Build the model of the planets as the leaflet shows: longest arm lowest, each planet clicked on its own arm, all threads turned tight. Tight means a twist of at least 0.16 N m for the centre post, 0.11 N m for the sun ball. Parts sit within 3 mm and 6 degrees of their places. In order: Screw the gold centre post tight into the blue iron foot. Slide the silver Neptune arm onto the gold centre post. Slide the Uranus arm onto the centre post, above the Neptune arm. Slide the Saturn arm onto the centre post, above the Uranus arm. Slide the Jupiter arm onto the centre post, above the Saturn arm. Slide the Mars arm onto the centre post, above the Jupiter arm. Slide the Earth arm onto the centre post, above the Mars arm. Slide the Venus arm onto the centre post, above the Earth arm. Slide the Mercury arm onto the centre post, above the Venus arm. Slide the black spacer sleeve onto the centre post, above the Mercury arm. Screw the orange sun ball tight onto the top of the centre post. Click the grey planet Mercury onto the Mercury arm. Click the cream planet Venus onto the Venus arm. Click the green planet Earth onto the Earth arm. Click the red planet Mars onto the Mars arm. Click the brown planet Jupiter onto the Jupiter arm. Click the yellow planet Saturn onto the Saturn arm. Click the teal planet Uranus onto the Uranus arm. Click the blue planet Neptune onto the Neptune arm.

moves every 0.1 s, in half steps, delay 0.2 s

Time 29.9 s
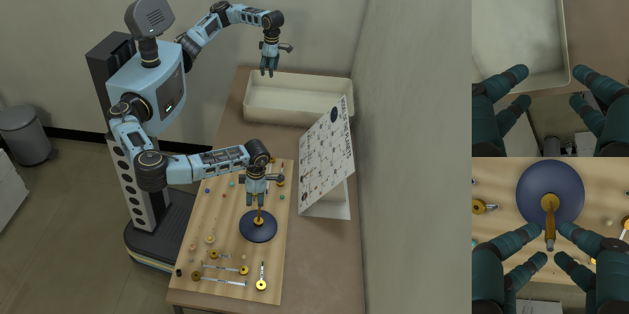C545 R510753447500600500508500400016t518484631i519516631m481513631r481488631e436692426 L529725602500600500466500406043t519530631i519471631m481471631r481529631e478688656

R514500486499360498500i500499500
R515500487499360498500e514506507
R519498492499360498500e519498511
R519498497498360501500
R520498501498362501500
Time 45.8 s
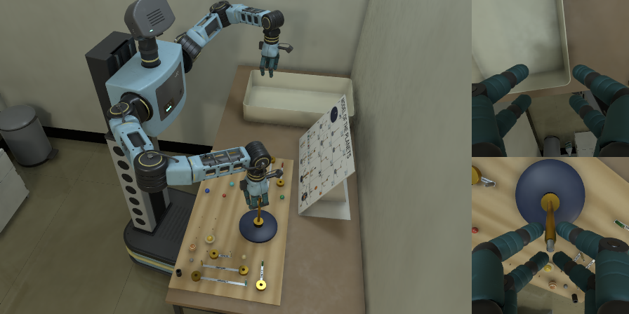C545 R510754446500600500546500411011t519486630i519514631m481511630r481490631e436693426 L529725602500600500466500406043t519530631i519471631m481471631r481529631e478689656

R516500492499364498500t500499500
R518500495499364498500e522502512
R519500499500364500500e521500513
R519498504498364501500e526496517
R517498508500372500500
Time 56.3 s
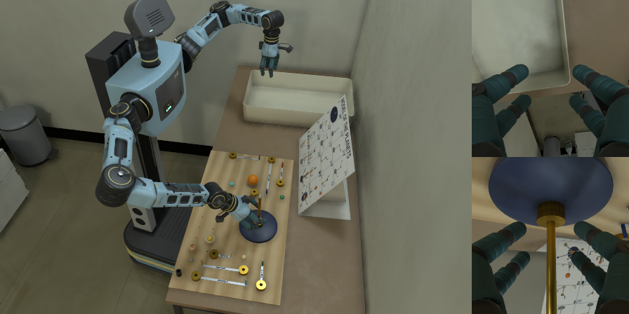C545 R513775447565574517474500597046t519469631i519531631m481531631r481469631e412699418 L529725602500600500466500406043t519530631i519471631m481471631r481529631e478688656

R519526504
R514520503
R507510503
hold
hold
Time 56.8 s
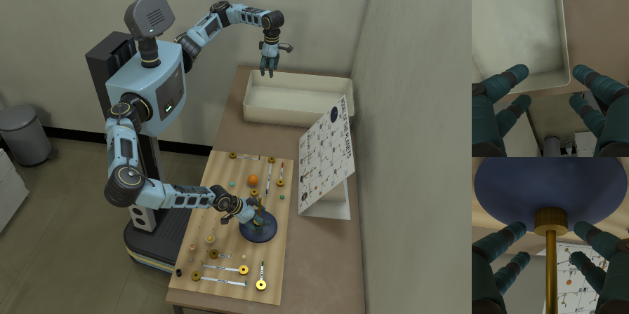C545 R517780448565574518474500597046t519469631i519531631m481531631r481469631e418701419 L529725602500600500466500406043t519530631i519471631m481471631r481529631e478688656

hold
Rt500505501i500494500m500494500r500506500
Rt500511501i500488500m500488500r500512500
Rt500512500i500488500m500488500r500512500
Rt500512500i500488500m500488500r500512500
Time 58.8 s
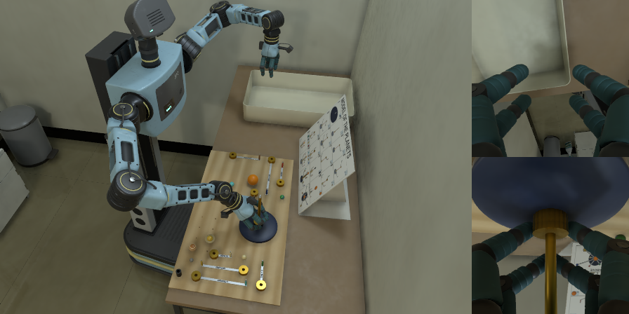C545 R517781448567574501498500600026t519479630i519522631m481505626r481495626e417706419 L529725602500600500466500406043t519530631i519471631m481471631r481529631e478688656

R496498501500514500500
R496498501500514500500
R496498501500514500500
R496498501500514500500
R496498501500516500500
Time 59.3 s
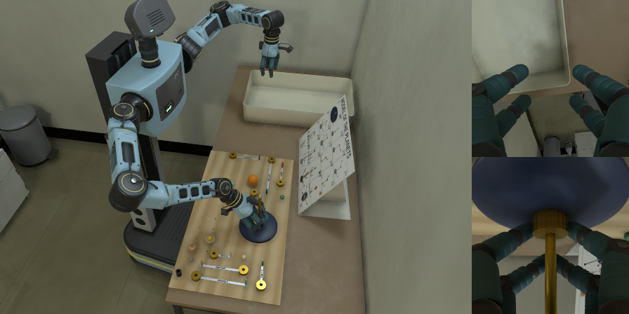C545 R517781448567574495508500600026t518479630i519521631m481505626r481495626e418707420 L529725602500600500466500406043t519530631i519471631m481471631r481529631e478689656

R494498499500516500500
R496498501500516500500
R496498501500514500500
R496496501500514500500
R496496501500514500500
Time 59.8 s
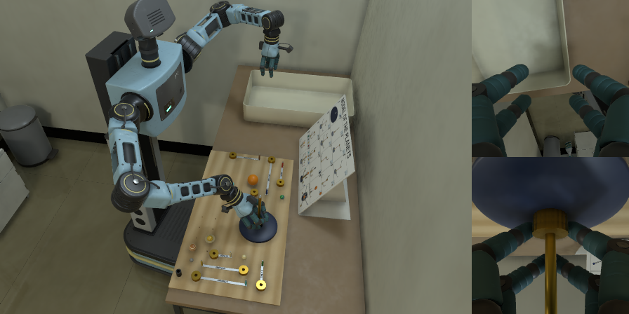C545 R517781447566574488518500598026t518479630i519521631m481505626r481495626e419708420 L529725602500600500466500406043t519530631i519471631m481471631r481529631e478689656

R497498499500498500500
hold
hold
hold
hold
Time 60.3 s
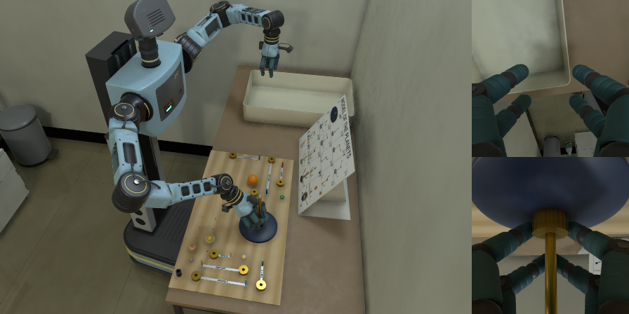C545 R518781447566574487519500598026t519479630i519521631m481505626r481495626e420709420 L529725602500600500466500406043t519530631i519471631m481471631r481529631e478689656

R496498501500506500500
R496498501500512500500
R496498501500520500500
R497498499500524500500
R497498499500524500500
R496498501500520500500
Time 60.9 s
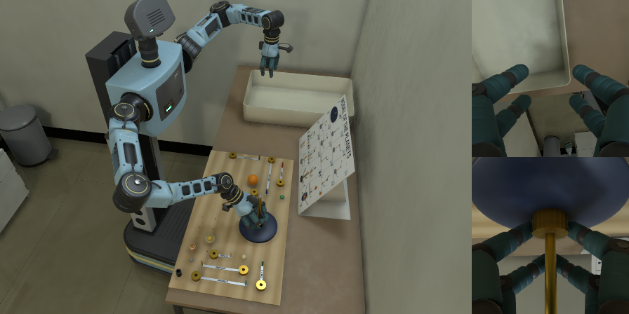C545 R518781447566574484524500597026t518479630i519521631m481505626r481495626e421709421 L529725602500600500466500406043t519530631i519471631m481471631r481529631e478689656

R496498501500514500500
hold
hold
R497498499500500500500
hold
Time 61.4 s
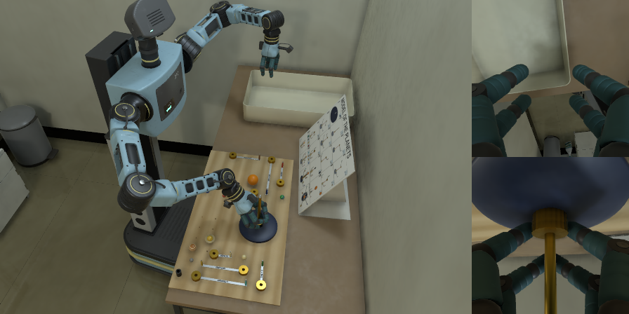C545 R518781447563573476536500593026t518479630i519521631m481505626r481495626e423711421 L529725602500600500466500406043t519530631i519471631m481471631r481529631e478689656

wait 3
Rt501525490i499463480m500481488r500520488
Rt500512496i499482493m500491495r500510495
Rt500499500i500501500m500501500r500499500
Rt500498500i500503500m500503500r500498500
Rt500496500i500504500m500504500r500496500
Rt500490500i500509500m500516503r500484503
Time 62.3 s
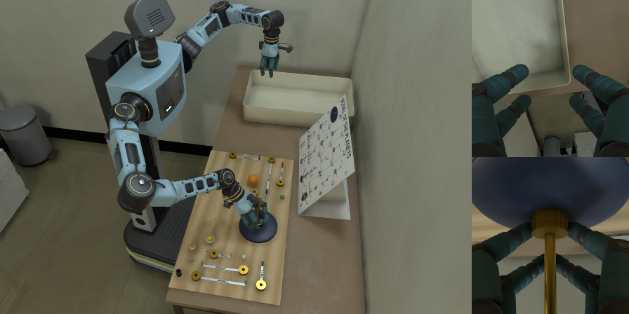C545 R518781447564574476535500594028t518478631i519522631m481506626r481494626e423711421 L529725602500600500466500406043t519530631i519471631m481471631r481529631e478689656

Ri500509500m500519504r500482504
Rt500496500i500505500m500517504r500483504
Ri500501500m500511502r500489502
Rm500507501r500493501
hold
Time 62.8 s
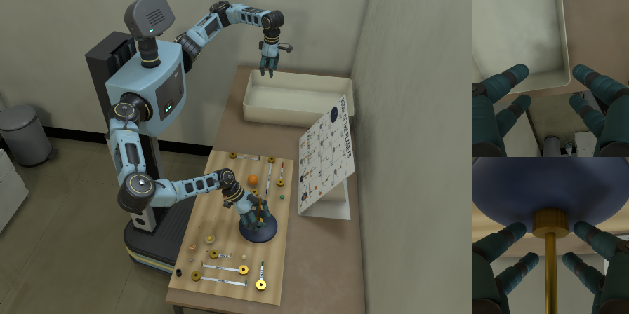C545 R517780446563574476536500593047t518468631i519531631m481523630r481477630e423711421 L529725602500600500466500406043t519530631i519471631m481471631r481529631e478688656

hold
R497498502
R486494504
R471486510r500499500
R454478521500498500500
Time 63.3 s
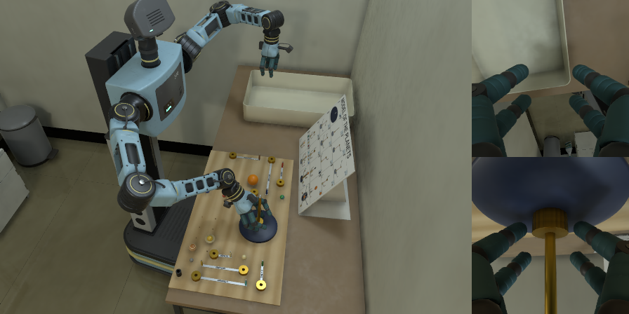C545 R517780447563574476536500593046t518469631i519531631m481530631r481470631e423711421 L529725602500600500466500406043t519530631i519471631m481471631r481529631e478688656

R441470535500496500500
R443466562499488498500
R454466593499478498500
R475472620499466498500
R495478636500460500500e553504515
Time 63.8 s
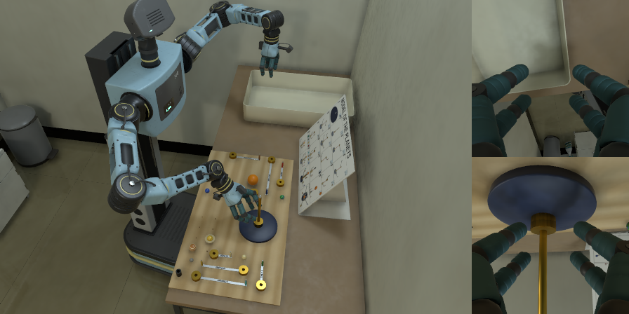C545 R507775454565573478532500595046t518469631i519531631m481530631r481470631e417709420 L529725602500600500466500406043t519530631i519471631m481471631r481529631e478688656

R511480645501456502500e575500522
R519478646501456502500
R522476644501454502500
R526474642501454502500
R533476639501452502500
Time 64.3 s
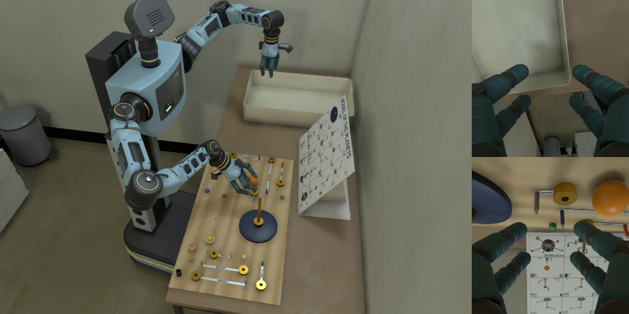C545 R508770484568573498503500600046t518469631i519531631m481530631r481470631e428710423 L529725602500600500466500406043t519530631i519471631m481471631r481529631e478688656

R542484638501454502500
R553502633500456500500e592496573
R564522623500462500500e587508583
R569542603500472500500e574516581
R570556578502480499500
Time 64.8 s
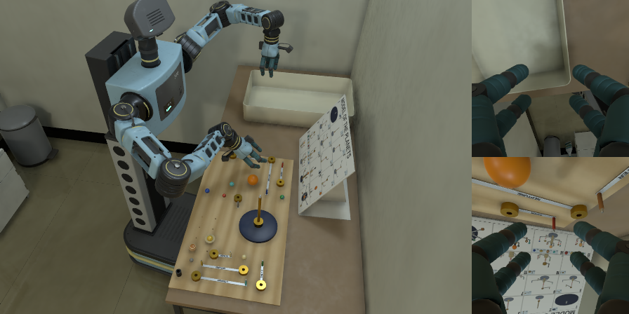C545 R517768515564574520470501595045t518469631i519531631m481530631r481470631e447710435 L529725602500600500466500406043t519530631i519471631m481471631r481529631e478688656

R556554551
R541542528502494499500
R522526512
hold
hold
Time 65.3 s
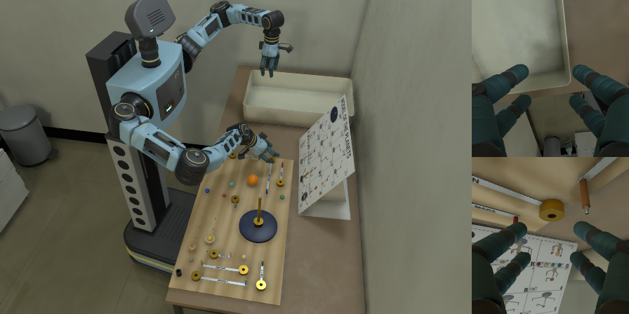C545 R530778529561575527459500591045t518469631i519531631m481530631r481470631e460715450 L529725603500600500466500406043t519530631i519471631m481471631r481529631e478689656

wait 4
R498498497
hold
R498498497
hold
hold
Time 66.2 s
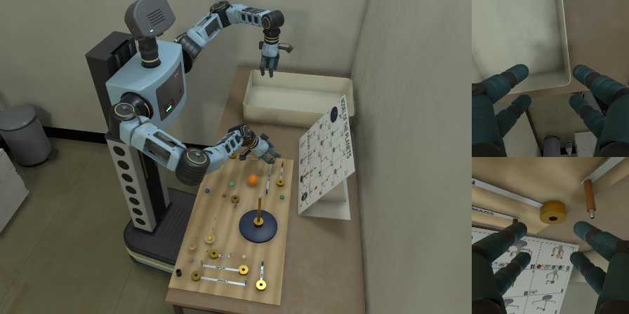C545 R531779529561574528459500591045t518469631i519531631m481530631r481470631e460716451 L529725603500600500466500406043t519530631i519471631m481471631r481529631e478689656

R501504502t500501500i500498500m500498500r500502500
R503510505t500506499i500491499m500491499r500509499
R508520509t500503500i500495500m500495500r500505500
R512526511t501500500i500501500m500502500r500499500
R512526511m500505501
R507520507
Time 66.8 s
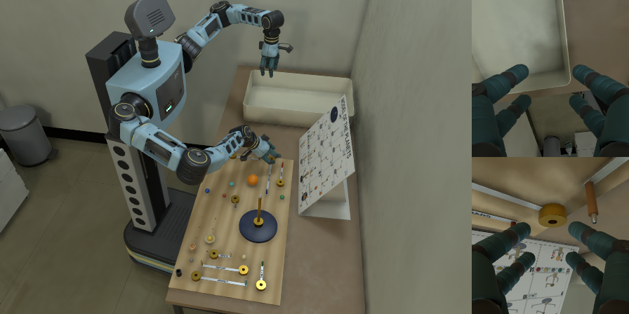C545 R532781530561574528459500591037t518473630i519526631m481525630r481475630e460717452 L529725603500600500466500406043t519530631i519471631m481471631r481529631e478689656

R504510502
hold
hold
hold
Rt500511501i500489501m500488500r500511501
hold
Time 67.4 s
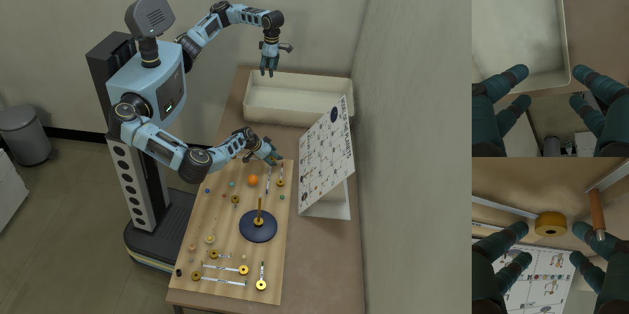C545 R534785532561574528459500591042t519471631i519529631m481529631r481471631e461719455 L529725602500600500466500406043t519530631i519471631m481471631r481529631e478689656

Rt500512500i500488500m500487500r500512500
Rt500505498i500492498m500493498r500507498
Rt500515493i500476489m500480490r500520490
Rt500524488i500463480m500470482r500530482
R497492495502502499500t500518493i500472487m500482491r500518491
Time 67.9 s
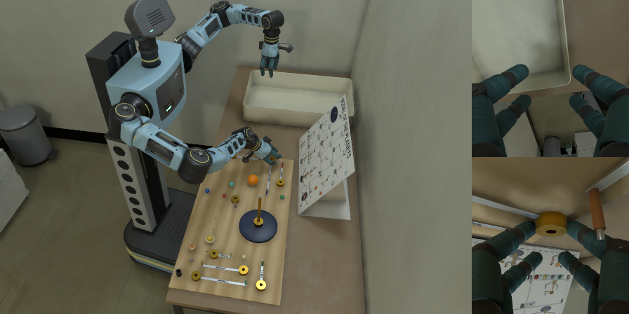C545 R534785532561574528459500591027t519479632i519523632m481516630r481484630e461719455 L529725602500600500466500406043t519530631i519471631m481471631r481529631e478689656

R495482489500504500500t499511496i500481492m500499499r500501499
R492464470500512500500m500499500r500501500
R489446447500522500500
R482426420500534500500t500513495i500479491m500496498r500504498
R480414398499544503500t500516494i500475489m500491496r500509496e470458441
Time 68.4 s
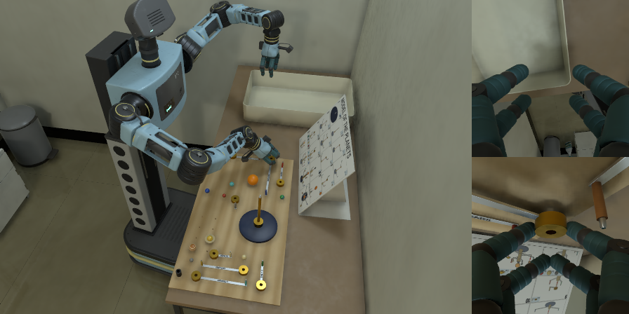C545 R533781529562574525462500593026t518479630i519522631m481507626r481493626e461718454 L529725603500600500466500406043t519530631i519471631m481471631r481529631e478689656

R477408383499550503500t500519492i500471486m500488493r500512493e466448439
R477408376499554503500t500521491i500467484m500485491r500515491
R476408374499554503500t500524490i500464481m500482489r500518489
R476408374499556503500t500526488i500461477m500479486r500521486
R477408373499556503500
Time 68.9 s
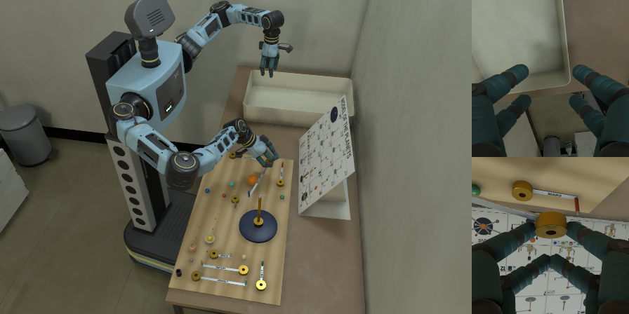C545 R529763506566575504495499600025t518480630i519521631m481505625r481494625e454709441 L529725602500600500466500406043t519530631i519471631m481471631r481529631e478689656

R476408371499558503500
R478410370499560503500
R477410369499562503500e463456474
R474418368500566500500
R469432364499572498500
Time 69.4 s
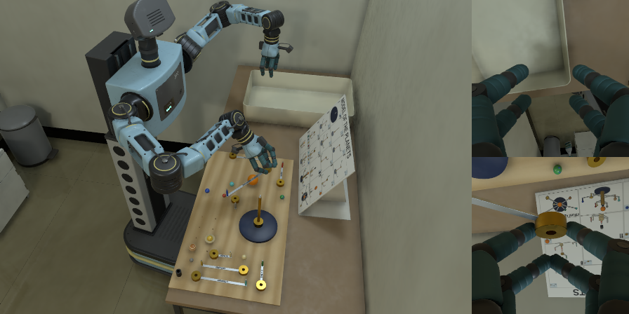C545 R524744478560576478536499593025t518480630i519521631m481505625r481495625e444701431 L529725602500600500466500406043t519530631i519471631m481471631r481529631e478689656

R465456369496572498500
R465484384495566496500
R471506411495552496500
R479522444496534498500
R487524470497520499500
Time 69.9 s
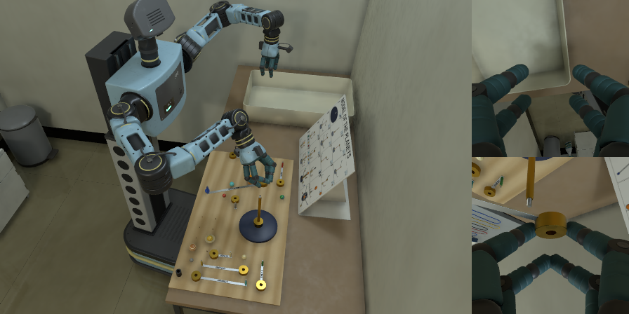C545 R518734450544575451575499566025t518480630i519521631m481505625r481495625e437696426 L529725602500600500466500406043t519530631i519471631m481471631r481529631e478688656

Rt501525488i499461477
Ri499461477
Ri499461477
Ri499461476
Ri499461476
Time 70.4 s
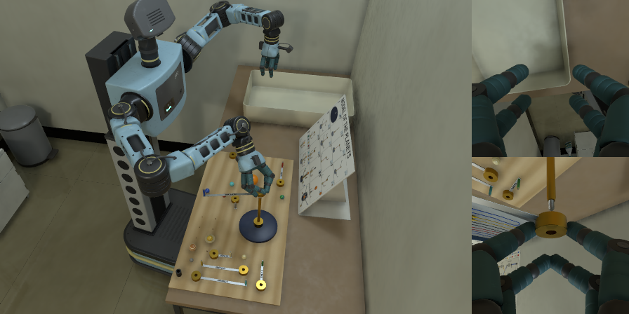C545 R516737445538574445583499556025t519480630i519521631m481505625r481495625e436697426 L529725602500600500466500406043t519530631i519471631m481471631r481529631e478688656

R498504501i499461476
R497512502i499461477
R497520502i499461477
R497526502i499461477e503506501
R497534502i499461477e504506502
R496542501i499461477
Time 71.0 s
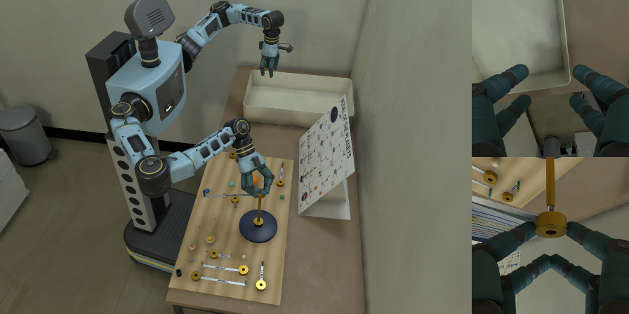C545 R516740445538574445583499556025t519480630i519521630m481505625r481495625e436698426 L529725602500600500466500406043t519530631i519471631m481471631r481529631e478688656

R497558499i499461477
R497582499i499461477
R497602499i499461477
R497616499i499461477
R497612499i499461477
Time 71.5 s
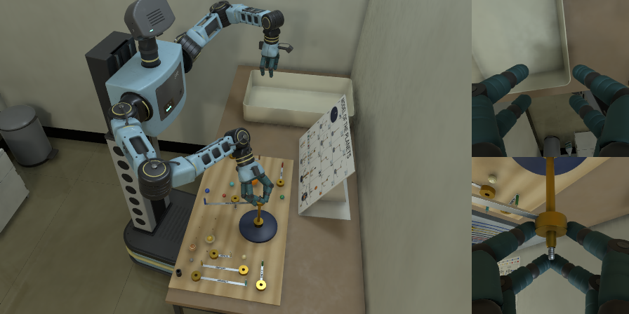C545 R516752445538574445583500556025t519480630i519521630m481505625r481495625e437702426 L529725602500600500466500406043t519530631i519471631m481471631r481529631e478688656

R497600499i499461477e511536512
R496576501i499461477
R497550499i499461477
R497528499i499461476
Ri499461476
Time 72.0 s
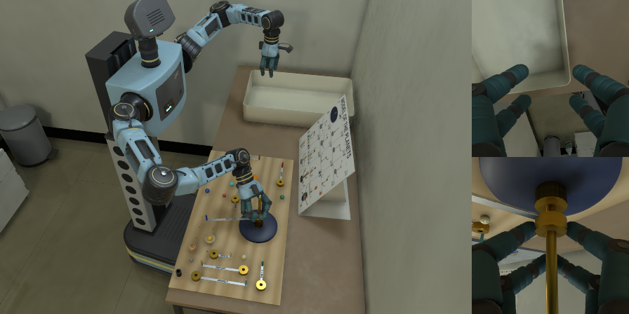C545 R516774445538574445583500556025t519480630i519521631m481505625r481495625e439710428 L529725602500600500466500406043t519530631i519471631m481471631r481529631e478688656

Ri499461477
Ri499461477
Ri499461476
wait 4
R497498502
hold
hold
